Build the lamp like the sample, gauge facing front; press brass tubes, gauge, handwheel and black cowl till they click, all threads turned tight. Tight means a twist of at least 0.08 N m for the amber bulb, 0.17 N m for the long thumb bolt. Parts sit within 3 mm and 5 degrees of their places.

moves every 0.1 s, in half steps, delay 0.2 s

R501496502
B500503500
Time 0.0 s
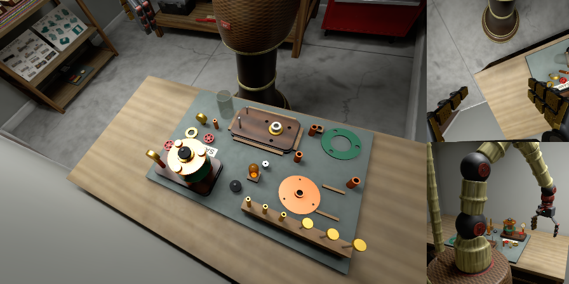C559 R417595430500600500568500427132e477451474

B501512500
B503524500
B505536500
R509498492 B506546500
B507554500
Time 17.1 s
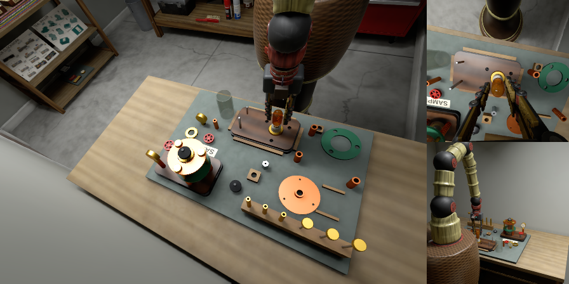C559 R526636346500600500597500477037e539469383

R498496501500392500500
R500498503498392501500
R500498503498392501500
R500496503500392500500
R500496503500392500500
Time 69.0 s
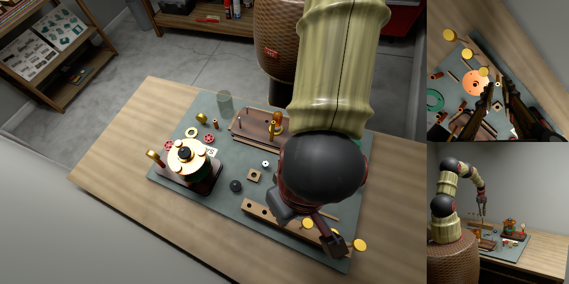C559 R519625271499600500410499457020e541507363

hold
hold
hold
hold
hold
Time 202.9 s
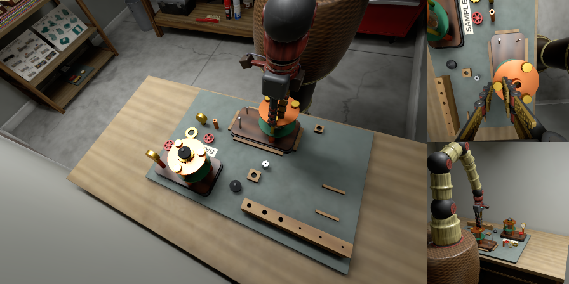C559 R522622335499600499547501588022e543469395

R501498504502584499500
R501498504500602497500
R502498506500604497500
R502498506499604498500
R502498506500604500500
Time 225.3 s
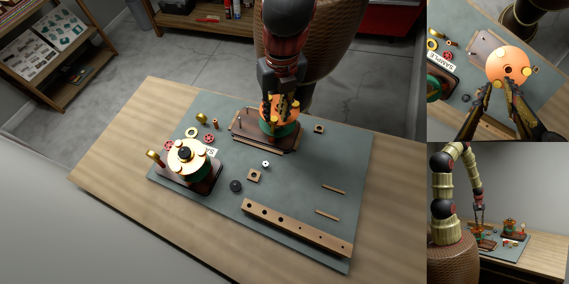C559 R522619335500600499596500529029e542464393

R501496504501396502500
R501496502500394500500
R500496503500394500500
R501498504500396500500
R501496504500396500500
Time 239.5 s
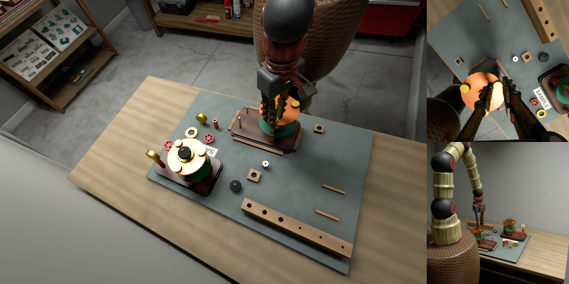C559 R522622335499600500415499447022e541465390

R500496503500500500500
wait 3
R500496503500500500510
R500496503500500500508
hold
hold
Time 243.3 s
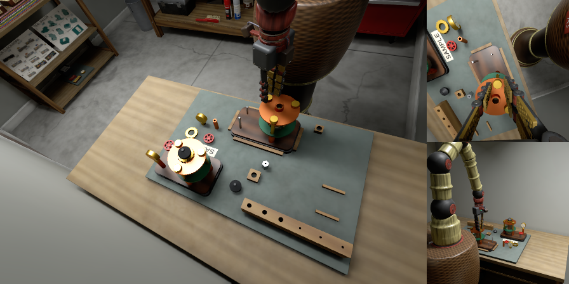C559 R521620355500600500566500576030e541459402

R501500504500398500500
R501500504500396500500
R500502503500396500500
R498502504500398500500
R498500504500414500500
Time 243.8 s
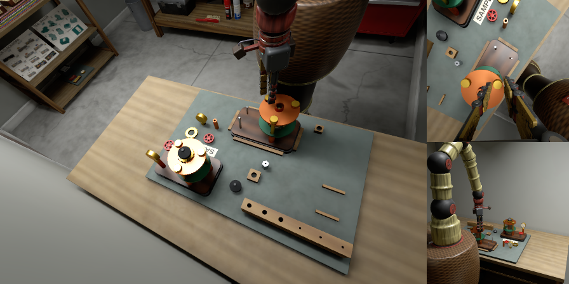C559 R521621355500600500477500597030e540459401

R501498504500452500500
hold
hold
R500496503
R500496503499500498500
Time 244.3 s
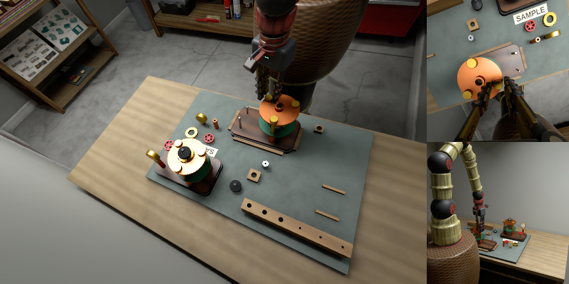C559 R521621356499600500426499567030e540460400

R500496503499500498485
hold
R500498503
hold
R500496503500504500500
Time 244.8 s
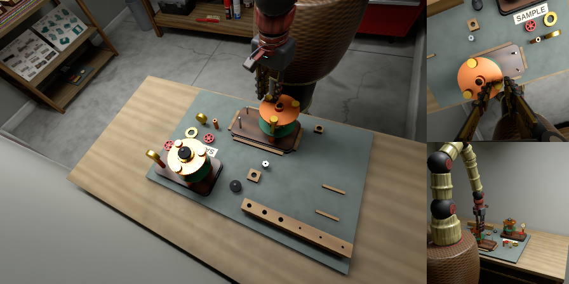C559 R521621356500600500426500568030e540460401

R500496503500536500500
R500496503500578500500
R500496503498602501500
R500496503498606501490
R500496503500608500500
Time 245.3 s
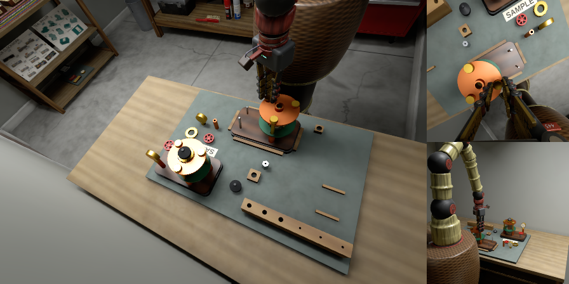C559 R521622355500600500448500585023e540460400

R500496503500608500500
R498496504500608500500
R498496504500608500500
R498496504500608500500
R499496506500608500500
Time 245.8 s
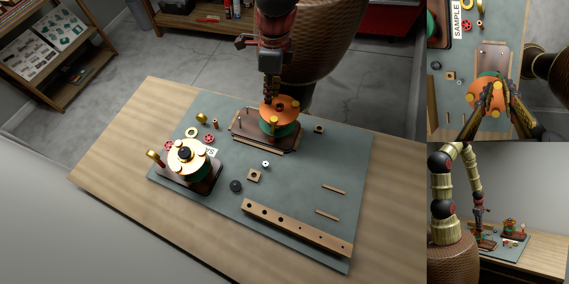C559 R521622355500600500543500590022e540460400

R499496506500608500500
R498496507500608500500
R499496508500608500500
R499496508500608500500
R501496507500608500500
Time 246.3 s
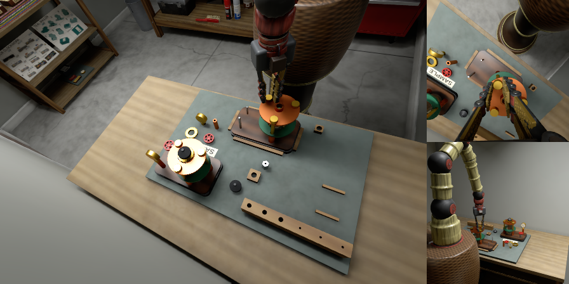C559 R520622354500600500599500512022e540460400

R501496504500610500500
R501496504500608500500
R502496506500608500500
R502496506500608500500
R502496506500608500500
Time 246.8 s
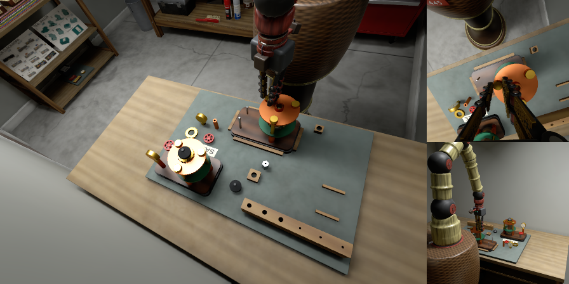C559 R520622355500600500564500423022e540460400

R502496506500608500500
R502496506500608500500
R502496506500608500500
R502496506500608500500
R502496506500608500500
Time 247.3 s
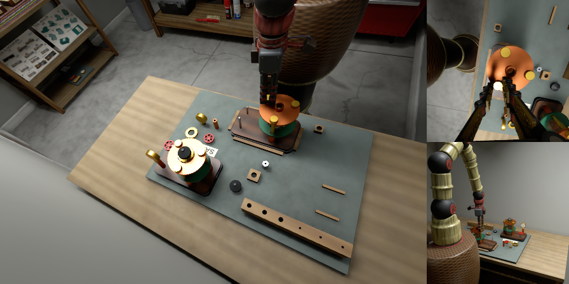C559 R520622355500600500470500405022e540460400

R502496506498608501500
R502496506498608501500
R502496506498604501500
R501496504500572500500
R501496504500530500500
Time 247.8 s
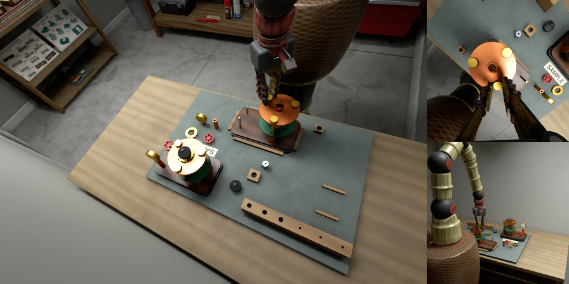C559 R520622355500600500403500474022e540460401

hold
hold
R501496504500500500510
R501496504500500500507
hold
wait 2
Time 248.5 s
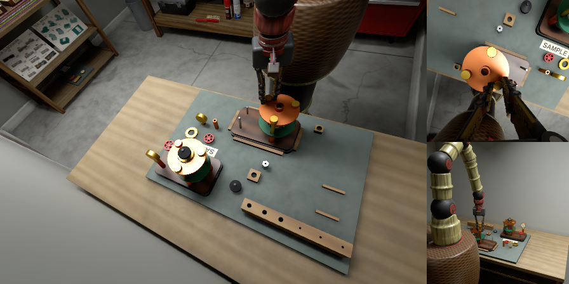C559 R520622355500600500400500506022e540460401

hold
R500494503500494500500
R500490503500478500500
R500488503500456500500
R500490503500424500500
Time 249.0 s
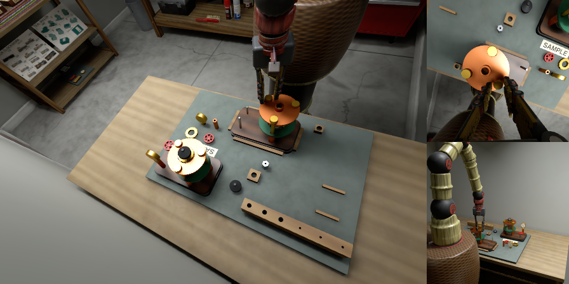C559 R520621356500600500400500505029e540460401

R500492503500400500500
R498494501500392500500
R498494501500390500500
R500494503500390500500
R500494503500390500500
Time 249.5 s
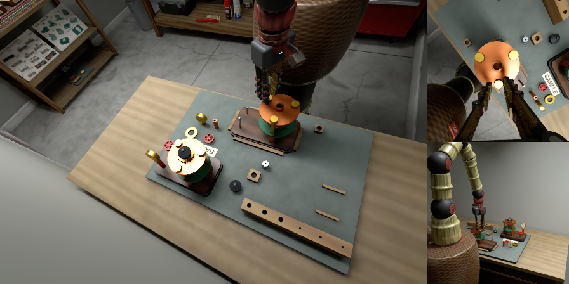C559 R520620356499600500421500438029e541459402

R500494503500388500500
R500496503500388500500
R500498503502390499500
R498498501502390499500
R500496500500390500500
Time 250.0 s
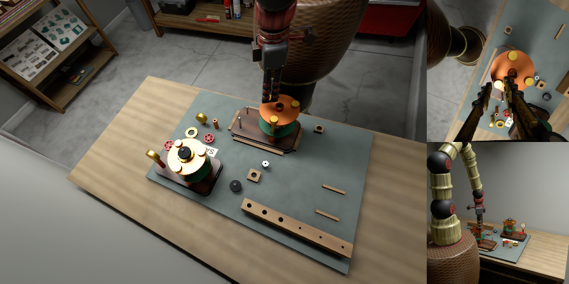C559 R520619355499600500513500401029e541458402

R501496502500390500500
R503496503500390500500
R500496503500390500500
R500498503500390500500
R501498502500390500500
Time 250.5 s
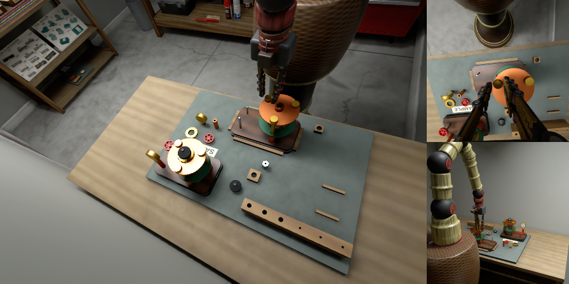C559 R520619355500600500591500459029e541458402

R501500502500388500500
R501500502500388500500
R501502504500390500500
R501500504500390500500
R501500504500390500500
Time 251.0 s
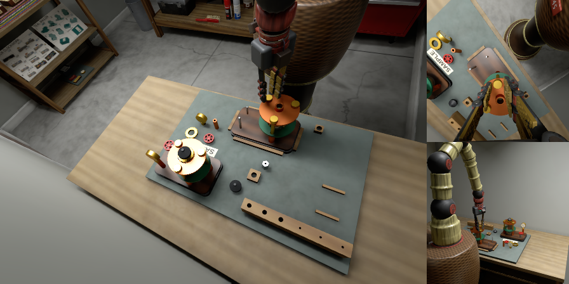C559 R520620355500600500582500557029e540458401

R501500504500390500500
R501502504500390500500
R501502504500390500500
R501502504500390500500
R499500506500400500500
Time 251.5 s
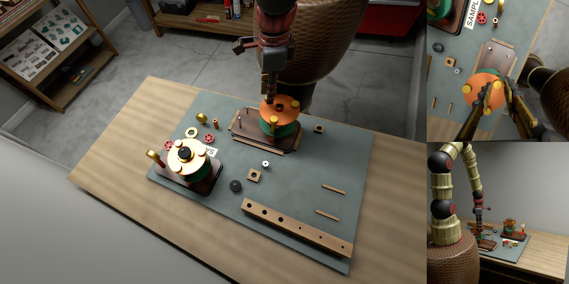C559 R521621355500600500495500600029e540459400

R499500506500428500500
R500498503500458500500
R500498503500482500500
hold
hold
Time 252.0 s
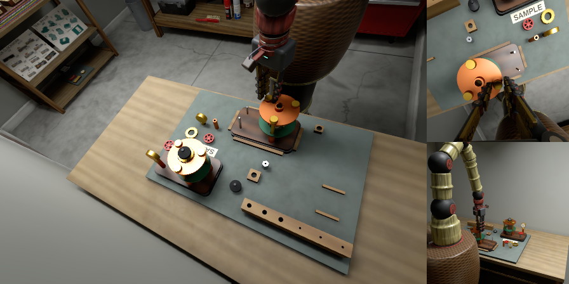C559 R521622356500600500428500569029e540459400

R500496503500500500486
hold
R500496503500502500500
R500496503500510500500
R501496502500544500500
R500498503498582501500
R500498503498604501500
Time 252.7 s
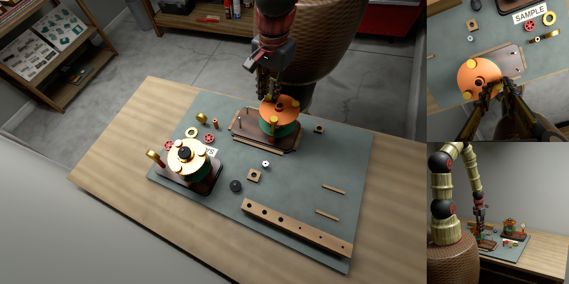C559 R520622355500600500428500570023e540459400

R500496503500608500500
R500496503499608498500
R500496503499608498500
R498496504498608501500
R498496504498608501500
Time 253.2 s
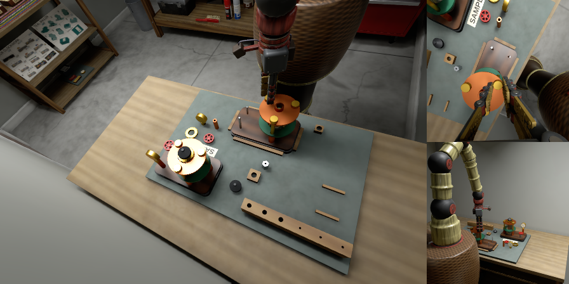C559 R521622355500600500509500600022e540459400

R499496506498608501500
R499496506500608500500
R499496506500608500500
R499496506498608501500
R499496506498608501500
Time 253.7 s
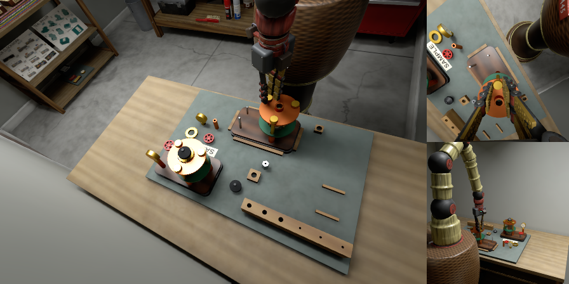C559 R520622355500600500588500547022e540460400

R501498507500608500500
R501496507500608500500
R501496504500610500500
R501496504500610500500
R501496504500608500500
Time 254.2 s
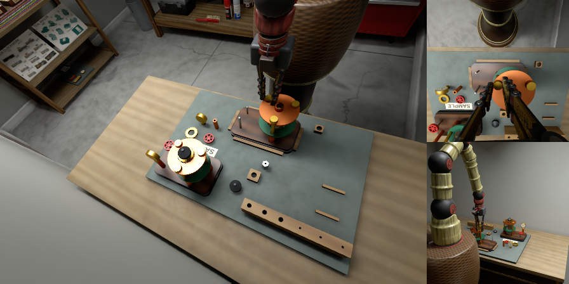C559 R520622355500600500587500451022e540460400

R502496506500608500500
R502496506500608500500
R502496506500608500500
R502496506500608500500
R502496506500608500500
